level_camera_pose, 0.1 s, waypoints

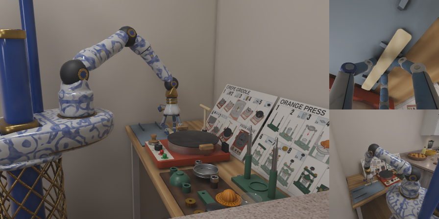R 43 436 1409, 3 99 -10, 96 0 28, 38, tips 0 -27 147, 23 14 147, -23 14 147. Base. Camera 462, 0 22 98, 100 0 0
R511609602503599490596500528038t500500500i500500500m500500500 B500500500

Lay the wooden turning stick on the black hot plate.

R511609602503599490596500528020t500507496i491494496m509493495
